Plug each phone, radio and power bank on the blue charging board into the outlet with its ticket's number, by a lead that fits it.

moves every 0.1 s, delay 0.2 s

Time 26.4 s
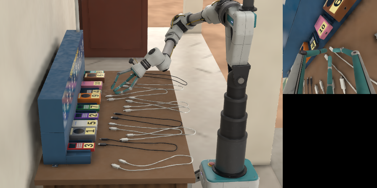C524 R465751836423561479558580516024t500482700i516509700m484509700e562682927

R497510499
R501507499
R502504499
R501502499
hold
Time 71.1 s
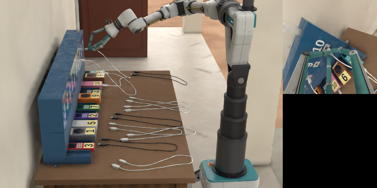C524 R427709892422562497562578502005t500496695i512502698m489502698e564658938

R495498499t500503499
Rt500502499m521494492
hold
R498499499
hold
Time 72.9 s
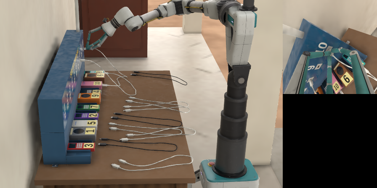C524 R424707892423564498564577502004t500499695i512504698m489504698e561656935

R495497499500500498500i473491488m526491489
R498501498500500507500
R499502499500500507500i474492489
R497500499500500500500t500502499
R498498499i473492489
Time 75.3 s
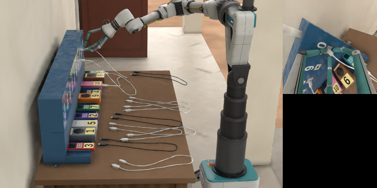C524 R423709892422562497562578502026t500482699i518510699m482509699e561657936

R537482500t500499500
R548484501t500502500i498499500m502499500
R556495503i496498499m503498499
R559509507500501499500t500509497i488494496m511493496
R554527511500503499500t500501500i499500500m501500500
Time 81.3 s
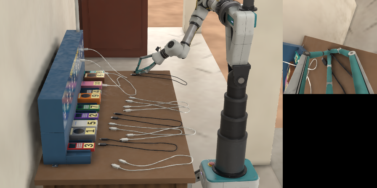C524 R496757926424561522559579484002t500496697i509503699m491502699e603653953

hold
R500489498t500508497i479492491m521493491
R499479496t500509496i477491490m523492490
R495468489500499501500
R491463482500497501500i476491490
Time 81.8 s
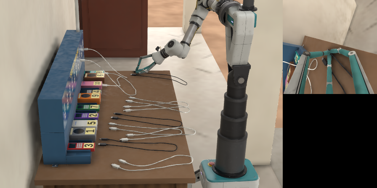C524 R496756926424561522559579484002t500496697i509503699m491503699e604653953

R486462471500495500500m523491490
R482465460500493500500t500508498m524492490
R482473450500492500500
R485483444500491500500i476492489
R487491441500491500500m524492489
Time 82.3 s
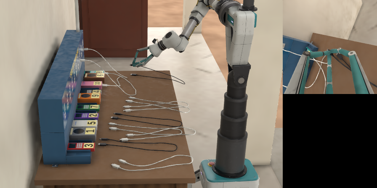C524 R490741915422561517559580487001t500497697i509503699m491503699e605650953

R488496440500492501500t500507497
R484499440500492501500i475492489
R479502443500491500500e464524485
R470505449500491500500e462521483
R464508456500492500500
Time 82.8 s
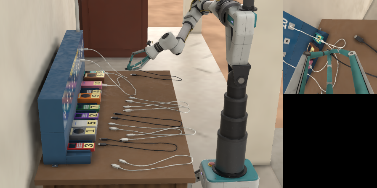C524 R483739888421560507560580495001t500497697i509503699m491503698e593660950

R460509465500493500500m525492489
R462510473500495500500
R468508482
R475506489i474493489m525493489
R486503494
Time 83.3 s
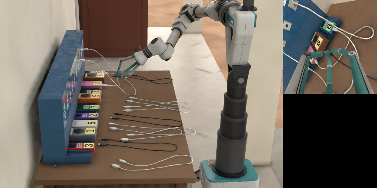C524 R466743871421561498561579502001t500497697i509503699m491503699e576669942

Rt500506498i475493489
R500500499
hold
hold
hold
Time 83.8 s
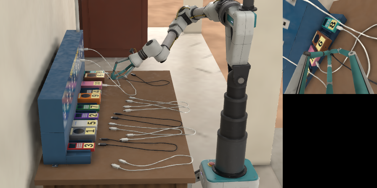C524 R461745869421561498561579502001t500497697i508503699m491503699e571671938

hold
hold
Rt500505498m525494489
Ri474493489
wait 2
R498498500500500501500t500510496i467490484m532490484
R494498500500500502500t500511496i466489483m534489483
R491498499
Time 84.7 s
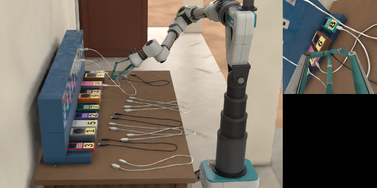C524 R461745869421561498561579502001t500497697i508503699m492503699e571672938

R492499499i465489482m535489483
R493498499m534489483
R494498499
R494498499i466489483
R494499499
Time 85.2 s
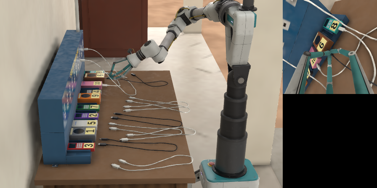C524 R457745869420559498559580502000t500498696i508503699m492503698e570672937

R494499499t500509496
R494499499
R494498498i465489483
R494498499
R494498499
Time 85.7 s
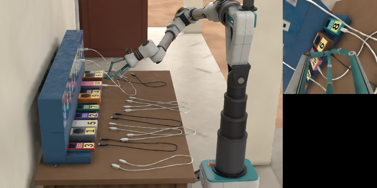C524 R455745869420559498559580502000t500498696i508503699m492503698e568673936

R493498499t500508497i466489483m534490483
R492498499
R491498499
R492498499t500506498i465489483
hold
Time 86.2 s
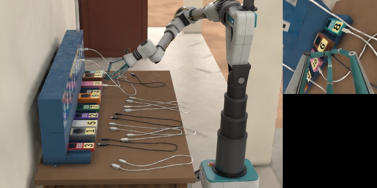C524 R453744869420560498560580502000t500500695i508505699m492505698e567673935

R499499499
R501500499t500506499
hold
Rt500506498i465489482
Rm535490483
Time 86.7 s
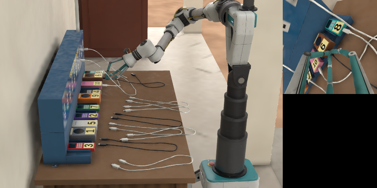C524 R452744869420560498559580502000t500499696i508504699m492504698e567673935

hold
hold
R501499499t500506498
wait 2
Ri464490482
Rt500505498
hold
R501498499m535490482
hold
Rt500504499i475491489m525491489
Rt500501500i492498498m508498498
Rt500499500i500501500m500501500
Rt500499500i501501500m499501500
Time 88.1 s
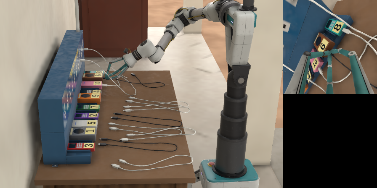C524 R452744869420559498559580502001t500498697i508504699m492504698e567673935

Rt500498499i501501499m499501499
Rt500497500i501501500m499501500
Rt500492501i504503500m495503500
R501499499t500491502i504503500m495504500
Rt500492502i503502500m497503500
Rt500495502m500501501
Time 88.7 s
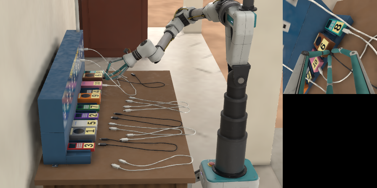C524 R452744869420559498559580502014t500490697i513507699m486507699e567673935

R502496499t500497501
R505487496
R510477492t500499500
R519470481
R528469470
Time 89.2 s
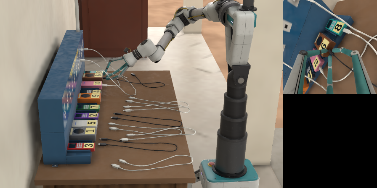C524 R453742869420559498559580502021t500483699i515508699m485509700e567672936

R534471457500501500500
R535476449500502500500
R532483441500503500500
R526489437500505500500e464520462
R520493433500506500500
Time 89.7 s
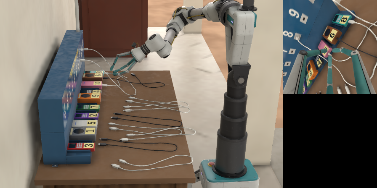C524 R465730853419559499559581501021t500483699i515508699m485509700e565672934

R515496431501506499500
R513498431501505499500
R512499431500505499500
R512499431500506500500
R512500431500506500500
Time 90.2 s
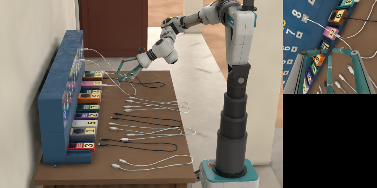C524 R473728824420560505560580496021t500483699i515508699m485509700e547683911

R513505432500505500500
R515512434500505500500e488516429
R517524439500505500500
R518532445500505500500
R517538453500505500500
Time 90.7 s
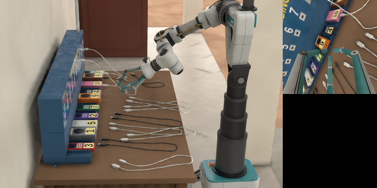C524 R478731794421560512560580491021t500483699i515508699m485509700e536692879

R516536461500504500500
R513530470
R510522478
R506513488
hold
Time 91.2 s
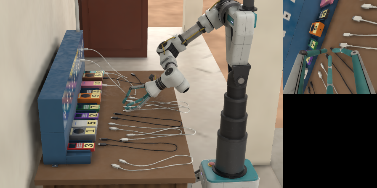C524 R484747776422560517559580487021t500483699i515508699m485509700e539701855

hold
hold
hold
R500499499
R494500501500501500500
R487502504500502500500
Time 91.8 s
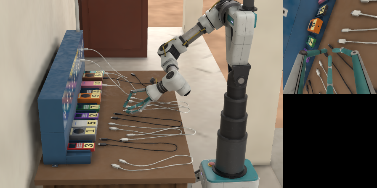C524 R485749774422560517559580487021t500483699i515508699m485509700e540702852

R480505507500503500500
R477507509500504500500
R480512507
R486515505
R493515502
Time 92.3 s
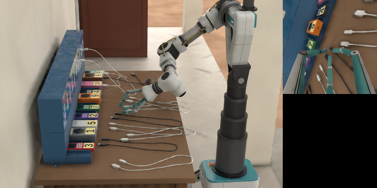C524 R479751777423561519559580485021t500483699i515508699m485509700e540701853

R497511501
R500507499
R501504499
hold
Ri500502501
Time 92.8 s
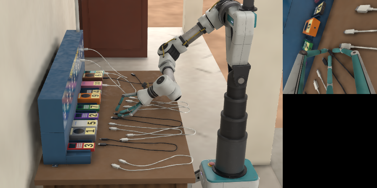C524 R475757778423560520558580485021t500483699i515508699m486507699e540702853

Rt500502500i498501501m502501500
Rt500505500i496500501m504499500
Ri495500500
Rt500505500i495499500m504499500
Rt500501500i497501500m502501500
Rt500505498i492498497m507498497
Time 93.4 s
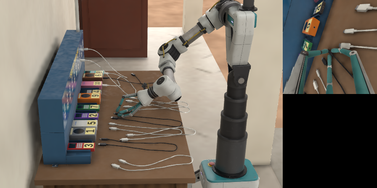C524 R475757778423560520558580485012t500487699i512505699m489505699e541702853

Rt500509496i487494495m513494495
Rt500511495i483492493m517492493
Rt500507497
hold
hold
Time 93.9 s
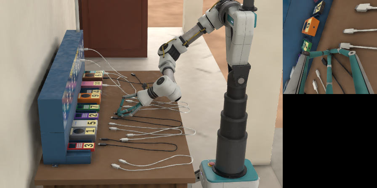C524 R475758778423561520559580485003t500495697i509502698m491502698e541702853

Ri483495493
hold
Rm517495493
Rt500505499
hold
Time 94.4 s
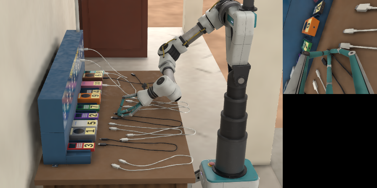C524 R475757778423561520559580485002t500495696i509502698m491502698e541702853

R501497500t500507498i481493492m520493492
R500489502500498500500t500508497i479492491m521492491
R497479506500496500500t500508497i478492491m522492491
R490472518500491500500i478492490
R483471531500486500500
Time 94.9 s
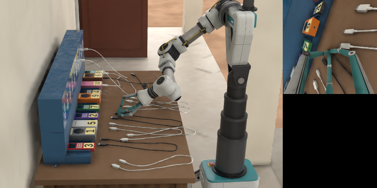C524 R475757778423561520559580485002t500496697i509502698m491502698e540702853

R477475541500483500500i477493490
R474481543500482500500m523493490e494470572
R476488536500486500500
R480495526500491500500
R488498513
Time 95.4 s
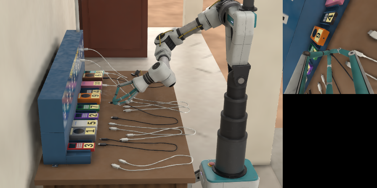C524 R467746791421561504561579497002t500496696i508502698m491502698e536693877

hold
hold
Ri477493490
hold
R500499499500500501500t500510496i473491488m527491488
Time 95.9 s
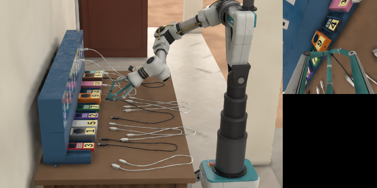C524 R461745797421561497561579502002t500496696i509502698m491503698e537688887

R495499499500500503500t500513494i470489485m531489485
R491499499500500506500i469489485
R490499499t500512495i468489484m532489484
R491499499
R493499499t500511496
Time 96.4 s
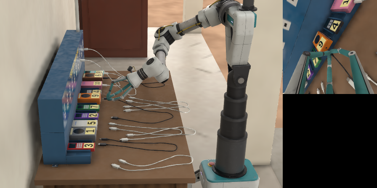C524 R459745797418557498557582502000t500498695i508503698m492503698e537689886

R494498499
R495498499t500510496
R494498499i467489484m533489484
R493499499
R492498499i469490485m532489485
